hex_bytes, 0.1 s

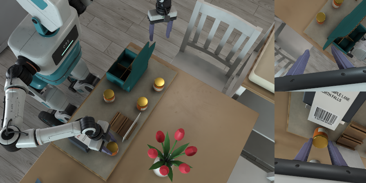R -81 1344 322, 32 94 -10, 31 0 95, 53. L 150 1170 844, 0 99 -14, -96 -3 -27, 76. Base. Camera 1428, 3 91 42, 100 -3 0

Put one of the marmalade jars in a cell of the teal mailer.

7D180077B800800800AA58E77EC8C17E08168CE67D800800800
